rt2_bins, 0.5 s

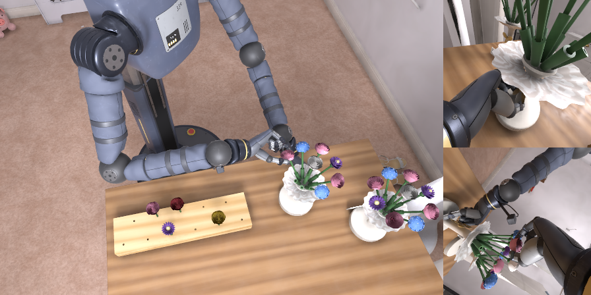R 549 -65 260, 94 22 -26, -26 96 -12, 16, tips 14 24 124, 15 66 125, 7 45 63, -10 43 56, -22 42 51. L 632 -56 42, 23 -73 -64, -95 -31 0, 9, tips 14 -29 123, 16 -60 125, 7 -46 62, -10 -43 56, -22 -42 51. Base. Camera 641 -549 1095, -28 42 -86, 84 55 -1

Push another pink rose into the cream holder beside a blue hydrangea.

0 127 128 129 128 128 128 248 125 113 132 126 142 133 128 128 128 128 128 128 128 128 128 128 128 128 128 128 128 255 128 128 128 128 128 128 128 128 128 128 128 128 128 128 128 128 128 128
